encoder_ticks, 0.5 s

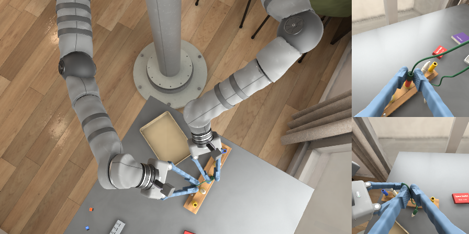R joints 71 5 -44 47 -121 82 -73, 745 70 1029, 21 76 -62, 96 -26 0, 1. L joints 101 17 -130 90 -159 72 94, 728 141 923, 76 20 -62, 24 -97 -1, 12. Camera 695 31 1826, -20 0 -98, 5 100 -1
2853,2103,1552,2583,668,2982,1219,1,3200,2246,572,3075,242,2870,3114,12

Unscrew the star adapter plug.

2852,2103,1552,2585,667,2981,1221,0,3153,2058,581,2802,398,3134,3108,0
